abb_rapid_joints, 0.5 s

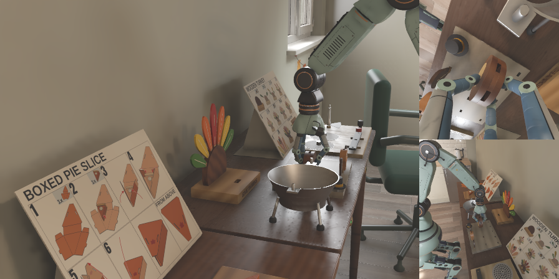R joints 10 9 119 3 41 -14, 375 -68 89, 0 0 -100, 100 4 0, 25, tips 0 -26 146, 13 13 143, -13 13 143. Torso joints 156. Base. Camera 101 1275 560, 39 -88 -28, -92 -40 -3
MoveAbsJ [9.9,9.4,119.3,2.8,40.5,-13.8], vmax, fine, tool0;
g_MoveTo 25.3;
Set_thumb [0.0,-25.7,146.3];
Set_index [13.0,12.6,143.1];
Set_middle [-13.0,12.6,143.1];
Set_torso [156.2];
Set_base [0.0,0.0,0.0];

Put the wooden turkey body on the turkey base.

MoveAbsJ [9.9,7.8,118.4,2.7,42.7,-13.8], vmax, fine, tool0;
g_MoveTo 7.4;
Set_thumb [0.0,-1.3,134.3];
Set_index [4.2,-4.6,135.1];
Set_middle [-4.7,-4.5,135.0];
Set_base [0.3,-0.2,0.0];
